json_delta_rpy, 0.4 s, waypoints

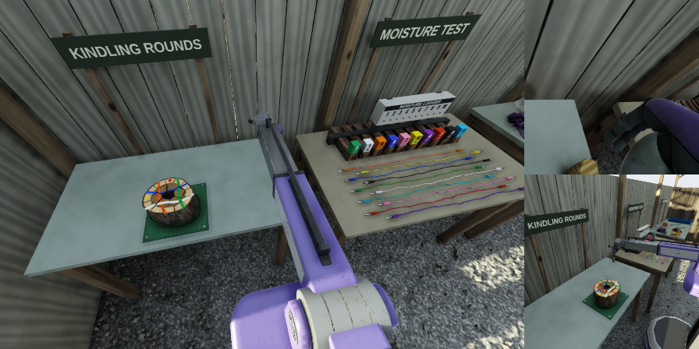R 903 -91 98, 0 0 -100, 65 -76 0, 45, tips 15 17 122, 24 78 123, 6 77 123, -8 32 78, -18 33 70. Base. Head -12 50. Camera 32 155 874, 63 -13 -77, -21 -98 0

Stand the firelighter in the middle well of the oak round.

{"arm": {"position": {"x": -0.3, "y": 0.9, "z": -6.2}, "rotation": {"roll": 0.0, "pitch": 0.0, "yaw": -0.3}, "grip": 0.47, "thumb": {"thumb_x": -0.1, "thumb_y": 1.1, "thumb_z": 0.0}, "index": {"index_x": 0.0, "index_y": -0.7, "index_z": 0.0}, "middle": {"middle_x": 0.0, "middle_y": -1.0, "middle_z": 0.0}, "ring": {"ring_x": 0.0, "ring_y": -0.3, "ring_z": -0.6}, "little": {"little_x": 0.2, "little_y": 0.2, "little_z": 0.5}}}
